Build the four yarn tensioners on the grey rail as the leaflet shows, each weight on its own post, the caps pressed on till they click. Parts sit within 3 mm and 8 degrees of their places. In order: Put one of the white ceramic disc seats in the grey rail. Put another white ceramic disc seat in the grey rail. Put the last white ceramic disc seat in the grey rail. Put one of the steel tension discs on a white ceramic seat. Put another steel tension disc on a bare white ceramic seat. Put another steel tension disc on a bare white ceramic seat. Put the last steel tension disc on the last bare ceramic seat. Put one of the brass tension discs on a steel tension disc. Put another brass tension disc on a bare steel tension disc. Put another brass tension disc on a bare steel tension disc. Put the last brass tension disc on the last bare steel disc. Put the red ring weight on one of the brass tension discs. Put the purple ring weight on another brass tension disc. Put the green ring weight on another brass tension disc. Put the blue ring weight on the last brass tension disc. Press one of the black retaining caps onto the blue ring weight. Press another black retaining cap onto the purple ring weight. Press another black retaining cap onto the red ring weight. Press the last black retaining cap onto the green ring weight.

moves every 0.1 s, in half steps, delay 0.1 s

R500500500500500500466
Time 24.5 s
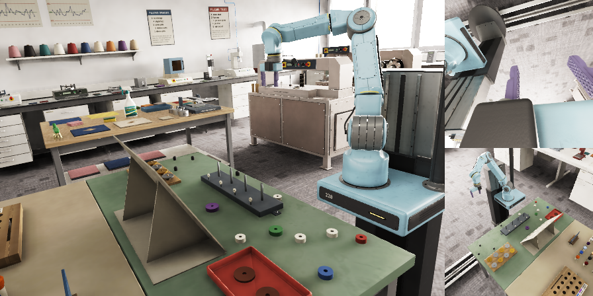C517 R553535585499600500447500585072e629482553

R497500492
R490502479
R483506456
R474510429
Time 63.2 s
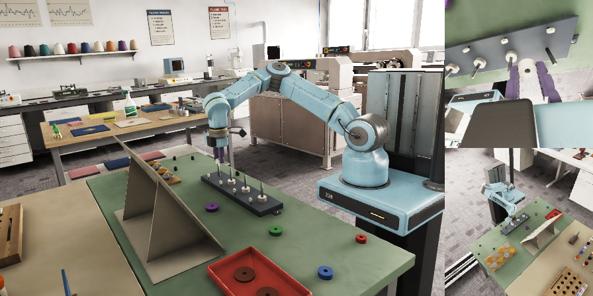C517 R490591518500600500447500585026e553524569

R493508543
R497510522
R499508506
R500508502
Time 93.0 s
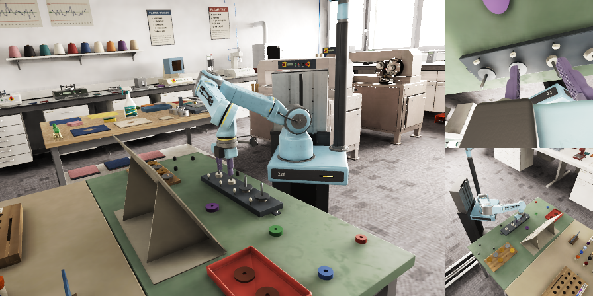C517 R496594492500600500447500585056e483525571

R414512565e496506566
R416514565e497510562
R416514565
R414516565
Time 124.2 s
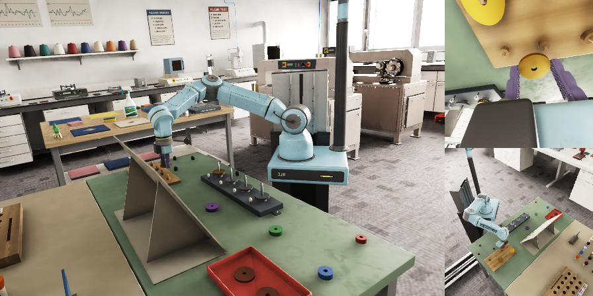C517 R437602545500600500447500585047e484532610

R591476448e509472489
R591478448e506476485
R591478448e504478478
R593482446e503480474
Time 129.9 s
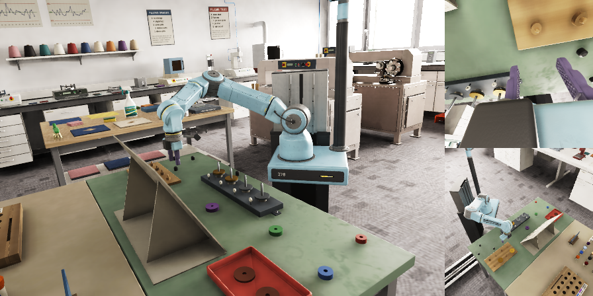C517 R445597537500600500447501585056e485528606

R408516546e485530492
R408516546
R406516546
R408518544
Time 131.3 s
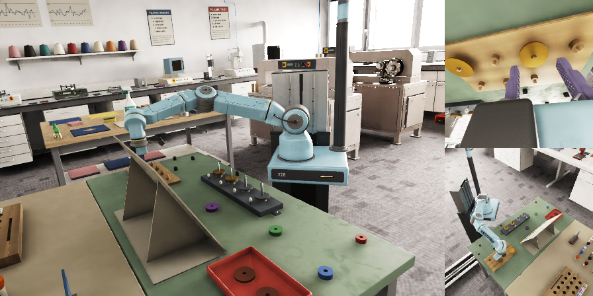C517 R407605556500600500447500585056e477544597

R493516495
R494522495
R498524500
R498518502
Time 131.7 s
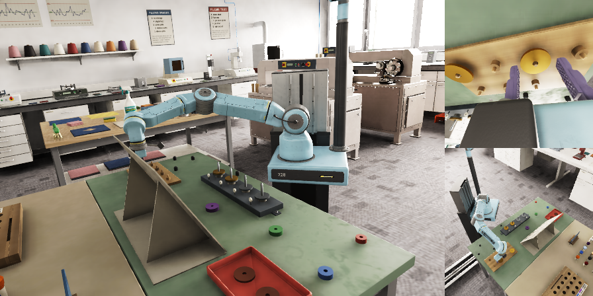C517 R406609555500600500447500585056e476546596

R496508504
R498500504
hold
R500500500500500500483
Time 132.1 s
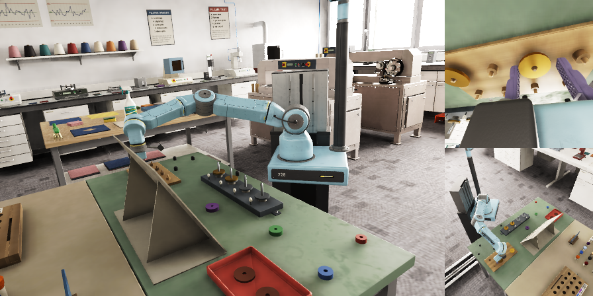C517 R406610556500600500447500585056e476548596

hold
hold
hold
hold
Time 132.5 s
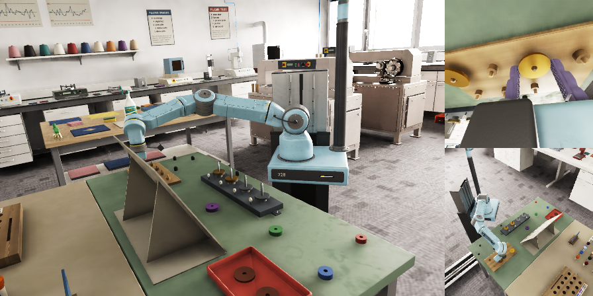C517 R406610556500600500447500585047e476548596

hold
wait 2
R500488500
R502478498
R517470490
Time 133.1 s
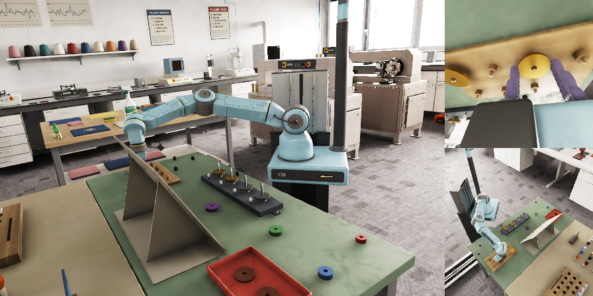C517 R406610555500600500447500585047e476547596

R535468478
R558468464
R578476453
R585480447e517466524
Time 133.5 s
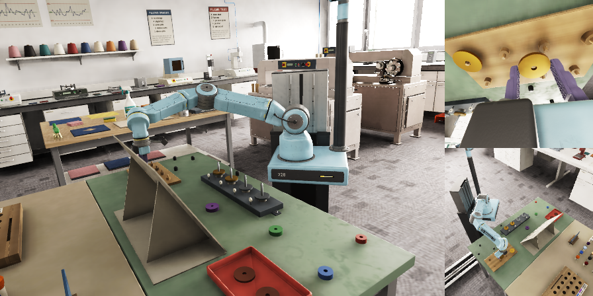C517 R413603551500600500447500585047e479540599

R587482446
R589484446
R589484446
R587486446
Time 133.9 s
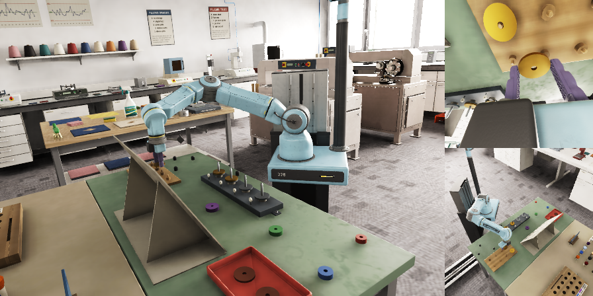C517 R432599539500600500447500585047e482532602

R587486446
R587486446
R589486444e502486480
R589488444
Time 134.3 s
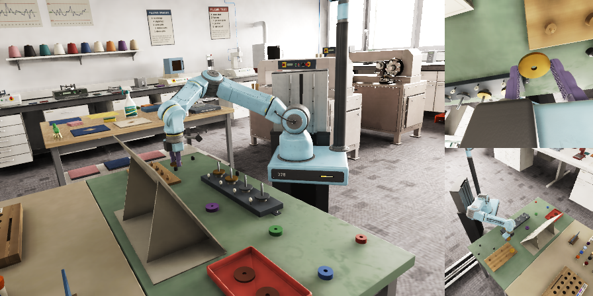C517 R452596527500600500447500585047e484526600

R587490446498500500500
R585490445
R587490446
R589490444
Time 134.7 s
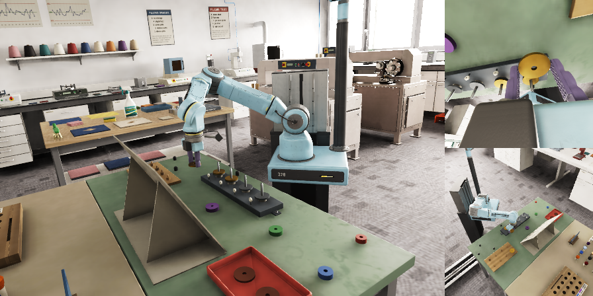C517 R471594515500600500448500585047e485523594

R589490446e498494449
R587492446e498498445
R587496446e501496438
R587496446e504496434
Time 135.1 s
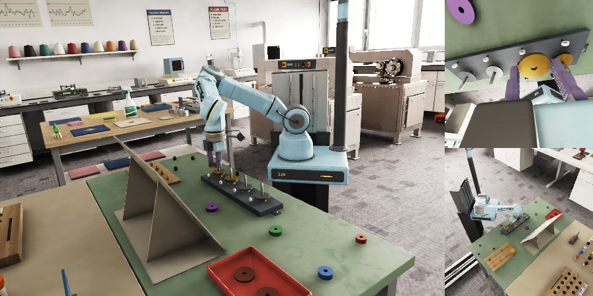C517 R491592503500600500448500585047e485521583

R582498449e506498430
R572504456e505502438
R556508466e504506450
R533508480e502508468
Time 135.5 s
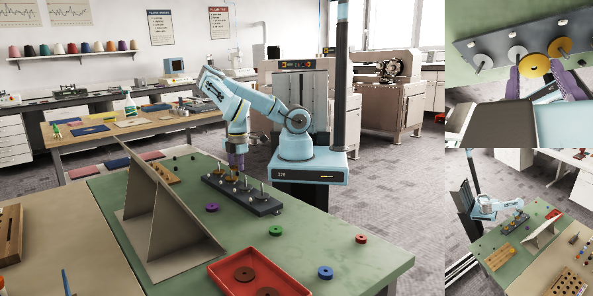C517 R509592492500600500448500585047e486521568

R515508490
R504508496
R502508500
hold
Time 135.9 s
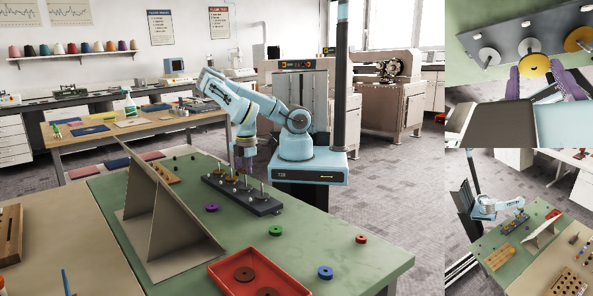C517 R514594489500600500447501585047e486522564

hold
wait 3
R500504500
R500510498
R500514498
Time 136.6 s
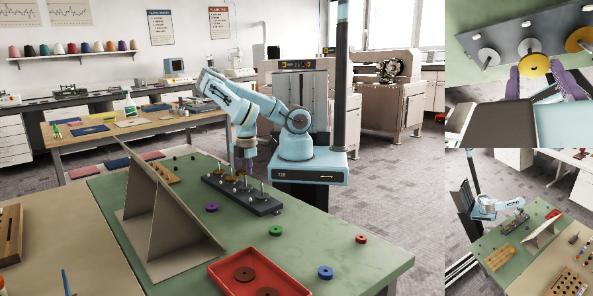C517 R514594489500600500447500585047e486523564

R502518500
R502528500
R500536500
R500538500
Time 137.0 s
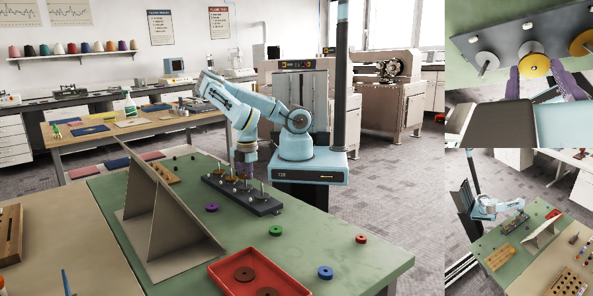C517 R514599489500600500447501585047e485525562

R500536500
R500526500
R500514500
hold
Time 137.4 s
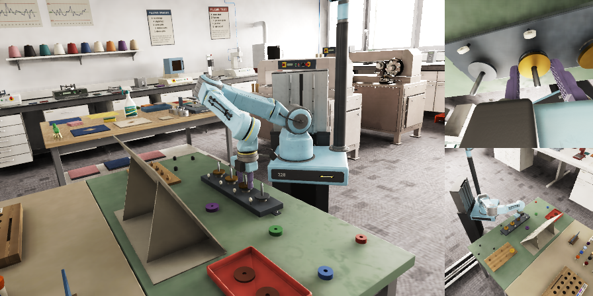C517 R514607489500600500447500585047e483530561

hold
hold
R500500500500500500510
R500500500500500500509
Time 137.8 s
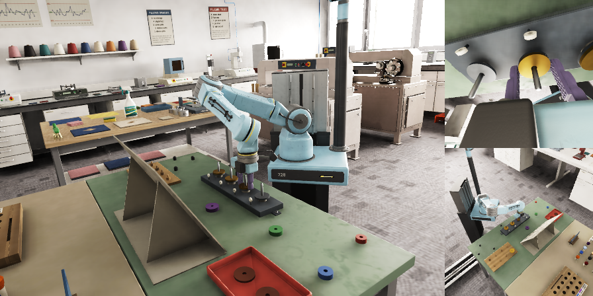C517 R514607489500600500447500585047e483530560

hold
hold
hold
R502498498
R502488496
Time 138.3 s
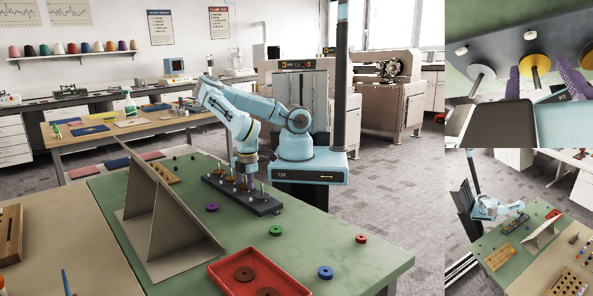C517 R514607489500600500447500585056e483530560

R502468496
R492450503e508474517
R473436511e510466533
R449444522e509468547
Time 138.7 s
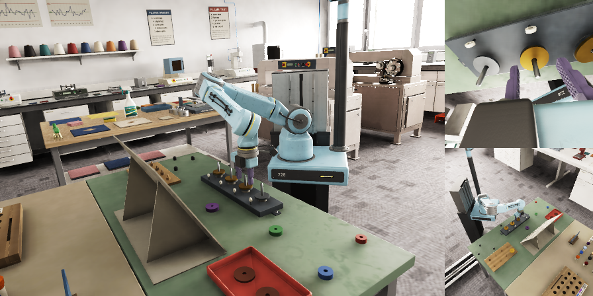C517 R514601489500600500447500585056e484526562

R424468532e502484557
R405490539e495500560
R398502543e493506558
R400508543e492510551
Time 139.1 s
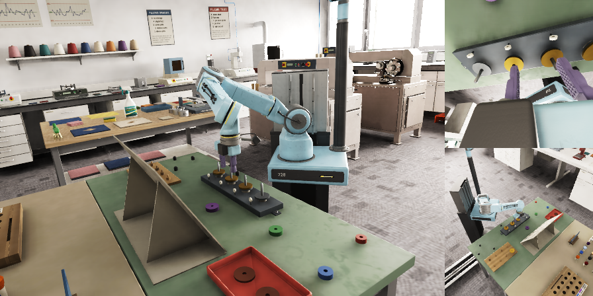C517 R498593495500600500447500585056e485522574

R403512541e493512543
R401512541e494514538
R400514543e492518531
R403516541e493518527
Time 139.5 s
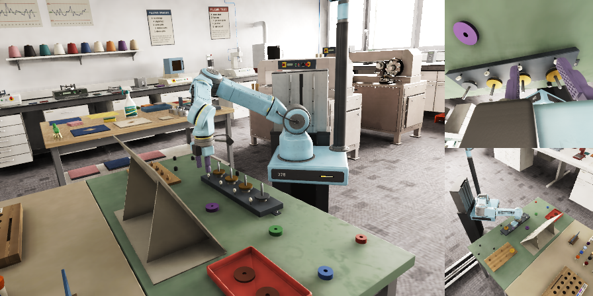C517 R476595504501600500447501585056e483525584

R401516541e492520521
R403516541e490522515
R403518541e491524509
R403518541e490528503
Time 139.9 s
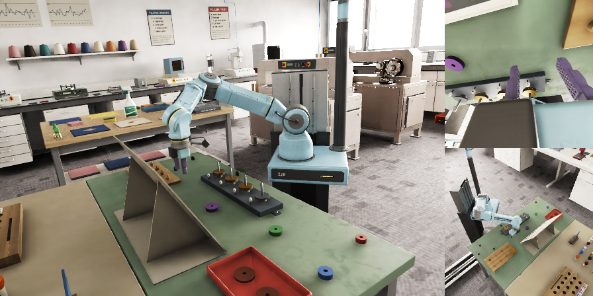C517 R454598513501600500447501585056e481530589

R403518539e488530499
R409518538e487530492
R426518530e489526489
R447514520e491522489
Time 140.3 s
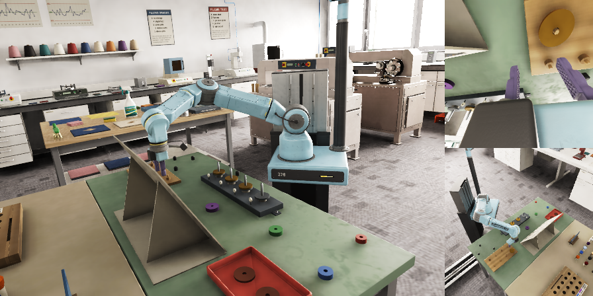C517 R433602522501600499447501585056e478536589

R471512511
R487508505
R496504502
hold
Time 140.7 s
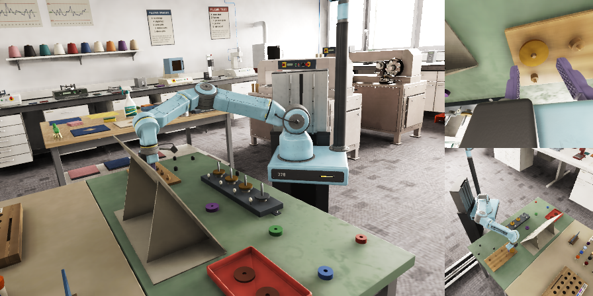C517 R425605526500600499447501585056e477540587

hold
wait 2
R496508496
R493516493
R493524493
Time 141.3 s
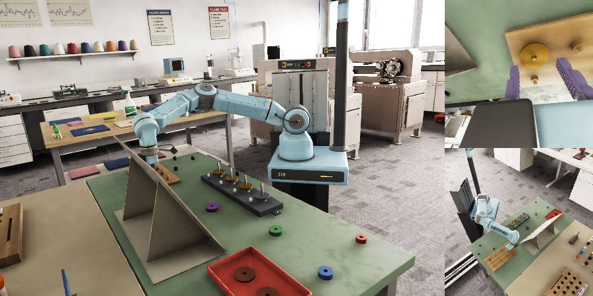C517 R424606525500600500447501585056e477540587

R496524498
R498518502
R498508504
R498502504
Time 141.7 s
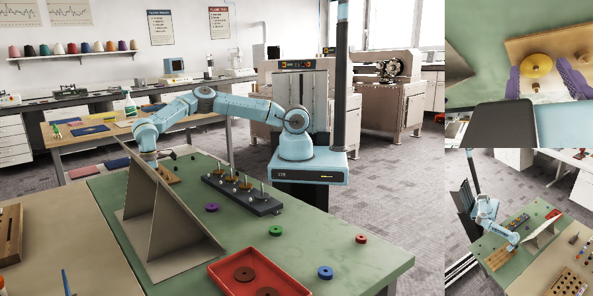C517 R423610525500600500447500585056e476543586

hold
hold
R500500500500500500483
hold
hold
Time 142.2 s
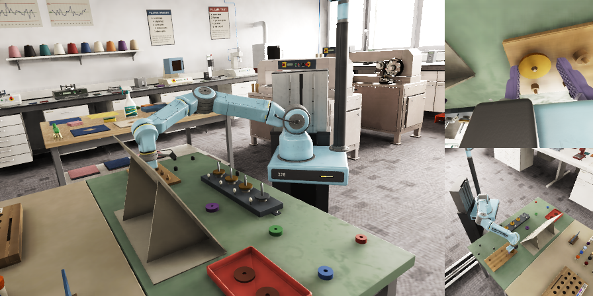C517 R423611525500600500447500585056e476544586

hold
hold
hold
hold
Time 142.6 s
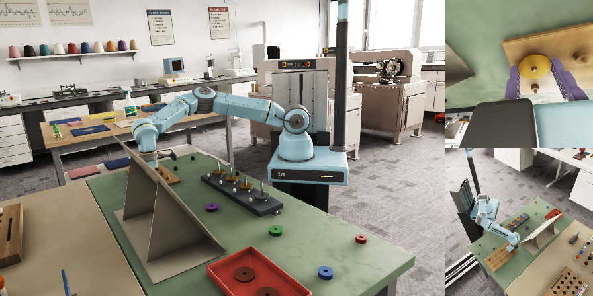C517 R423611525500600500447500585047e476544586

hold
R500488500
R502478498500500500490
R517468492
R537466480
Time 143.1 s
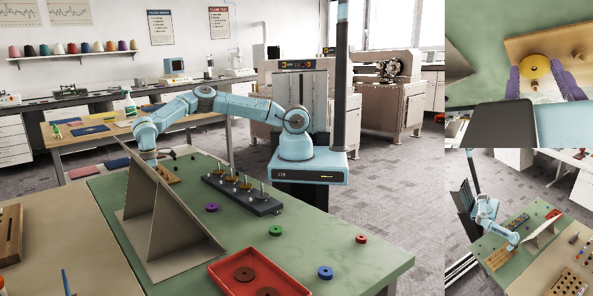C517 R423608525500600499447501585047e476542586

R562468467
R581474457
R588478452
R590482450
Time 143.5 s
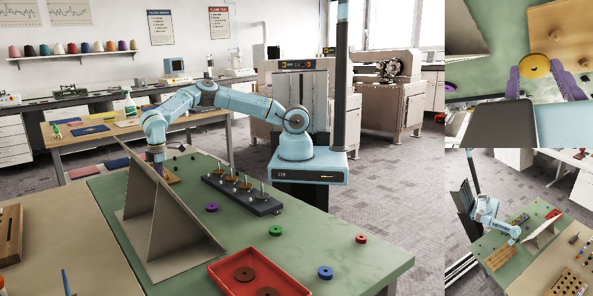C517 R436602518500600500447500585047e479535587

R592484450e508480487
R590482450e506484483
R590484450e507482475
R590486450e508482469
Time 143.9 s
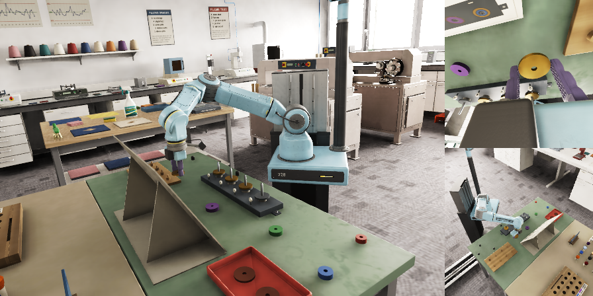C517 R456598508500600500448500585047e481530584

R590486452e506486464
R592484450e507486460
R592486450e509486455
R590488450e510490451
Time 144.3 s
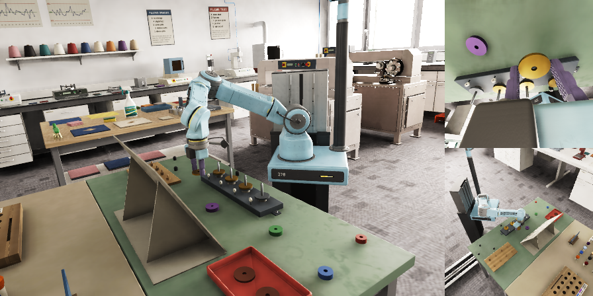C517 R477595497500600500448500585047e482526577

R588490450e510492447
R590490450e513490441
R590490450e513494439
R590492450e515498435
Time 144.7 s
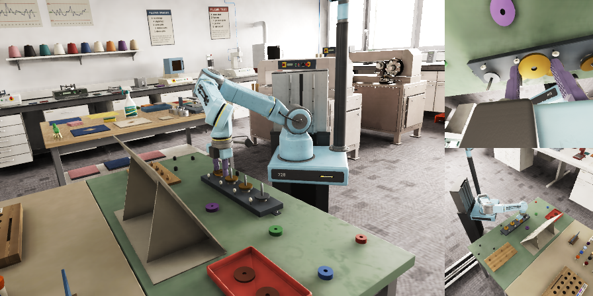C517 R497592486500600500448500585047e485523565

R590496450500500500500e518500432
R588500452
R575504460
R558508470
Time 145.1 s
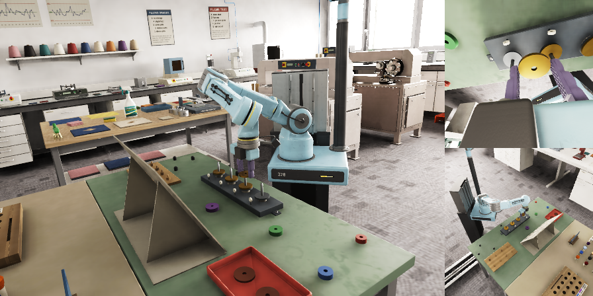C517 R517591475500600500448500585047e489523550

R534508482
R517508490
R504508496
R500506500
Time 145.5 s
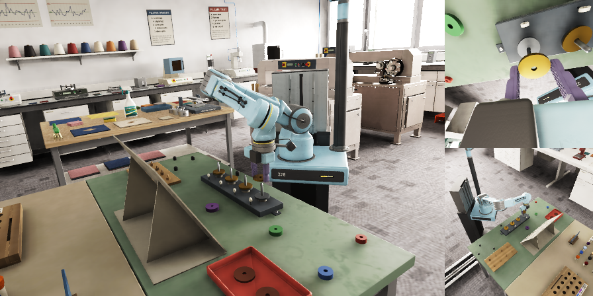C517 R526593470500600500448500585047e491524543

R500504500
hold
hold
hold
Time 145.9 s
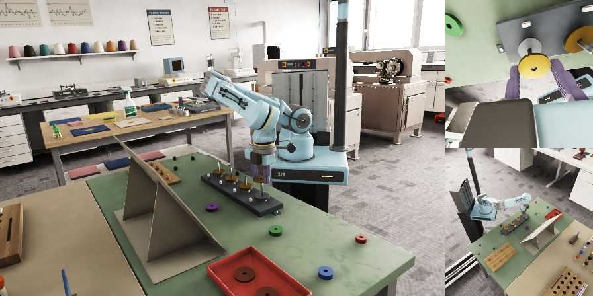C517 R526594470500600500447500585047e491525542

hold
R500504500
R500510500
R500516500
R500520500
R502528500
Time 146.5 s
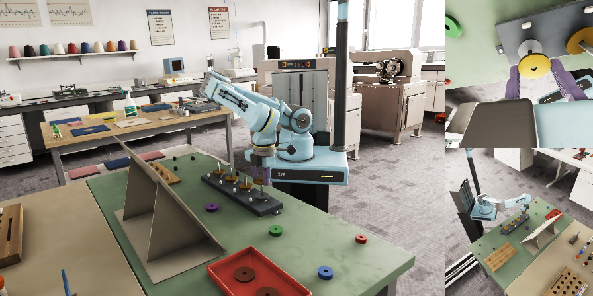C517 R526596470500600500448500585047e491526542

R500538500
R500540500
R500536500
R500524500e493520495
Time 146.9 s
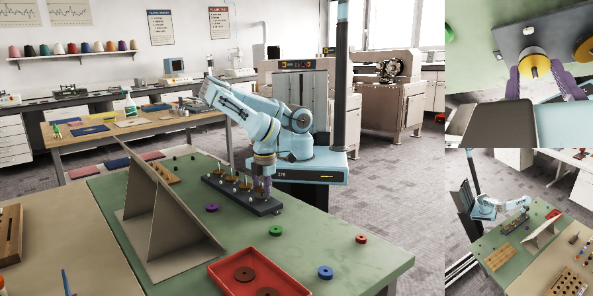C517 R526604470500600500448500585047e490530540

R500512502
R500506502
hold
hold
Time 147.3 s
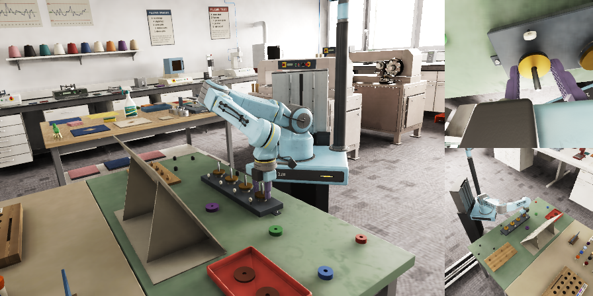C517 R526607470500600500447500585047e489533539

R500502500500500500510
R500502500500500500509
hold
hold
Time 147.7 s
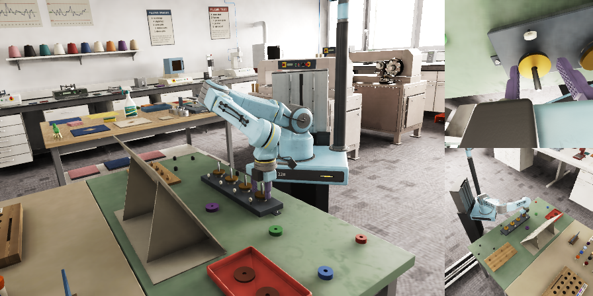C517 R526607470500600500447500585056e489533539

R500500500
R500498498
R502488496
R502474496
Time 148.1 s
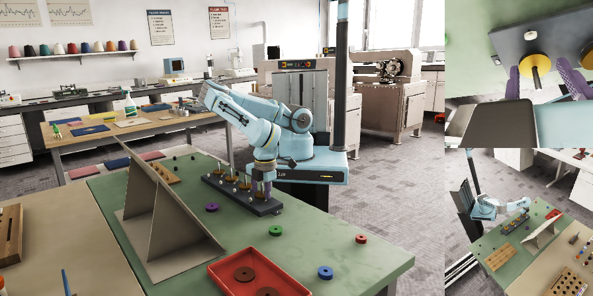C517 R526607470500600500448500585056e489533539

R502454496500500500480
R507434495
R524432483
R550448464
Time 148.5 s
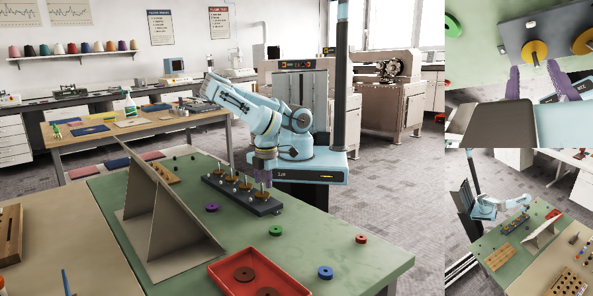C517 R528595469500600500448500585037e491527540

R566472453
R566482455e537500442
R552490464e528506453
R535496474
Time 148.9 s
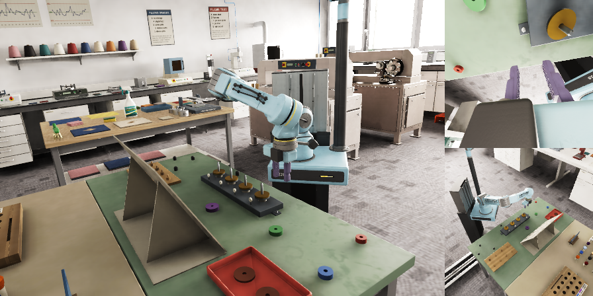C517 R541589460500600500447500585036e499523530

R520500486
hold
hold
hold
hold
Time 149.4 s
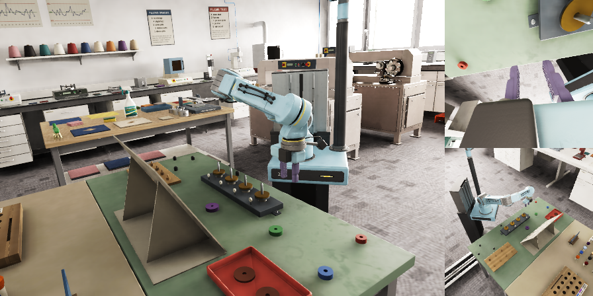C517 R545589457500600500447500585036e502524525

B502503500
B510512500
R502500498 B520524500
B529534500
B534540500
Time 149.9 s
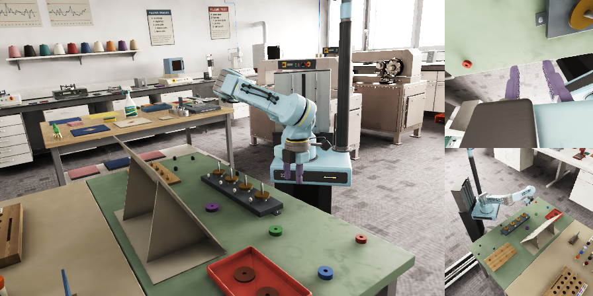C517 R548589451501600500448501585036e506524520

B534542500
B531537500
B525529500
B516519499
